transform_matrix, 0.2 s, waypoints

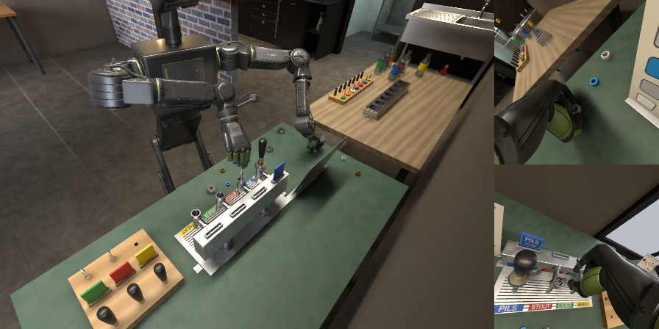R 498 17 1041, 3 1 -100, 99 -12 3, 8, tips 15 30 125, 15 63 126, 7 44 74, -10 40 66, -21 39 60. L 390 512 796, 1 1 -100, 4 -100 -1, 6, tips 18 -31 106, 18 -61 108, 6 -44 70, -10 -40 62, -21 -40 56. Base. Camera 1001 -297 1590, -60 40 -69, 53 85 3
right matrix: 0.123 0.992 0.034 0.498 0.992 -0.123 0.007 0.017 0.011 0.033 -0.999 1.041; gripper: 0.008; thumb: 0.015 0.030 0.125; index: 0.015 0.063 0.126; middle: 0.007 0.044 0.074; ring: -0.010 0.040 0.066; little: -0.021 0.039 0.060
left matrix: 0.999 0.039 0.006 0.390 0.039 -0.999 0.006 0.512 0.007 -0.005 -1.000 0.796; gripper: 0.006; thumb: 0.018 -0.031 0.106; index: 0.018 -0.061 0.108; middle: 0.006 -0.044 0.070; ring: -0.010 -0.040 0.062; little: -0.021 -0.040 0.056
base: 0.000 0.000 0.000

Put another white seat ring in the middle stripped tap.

right matrix: 0.127 0.991 0.032 0.498 0.992 -0.127 0.010 0.011 0.014 0.031 -0.999 1.040; gripper: 0.009; little: -0.021 0.039 0.059
left matrix: 0.999 0.038 0.006 0.391 0.038 -0.999 0.004 0.511 0.006 -0.004 -1.000 0.801; gripper: 0.000; thumb: 0.018 -0.037 0.104; index: 0.019 -0.054 0.105; middle: 0.006 -0.044 0.068; ring: -0.010 -0.040 0.059; little: -0.020 -0.041 0.054
